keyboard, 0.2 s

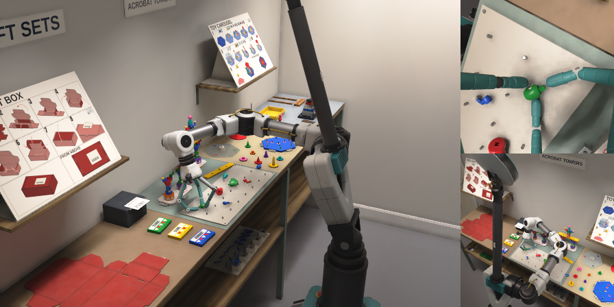R -100 1018 1744, 28 94 -18, -83 34 45, 29, tips 0 -21 168, 19 10 168, -18 9 167. Camera 1002, 0 40 91, 100 0 0

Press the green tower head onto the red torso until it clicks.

> x9 thumb 0 4 0 index -2 -1 -1 middle 2 -1 0
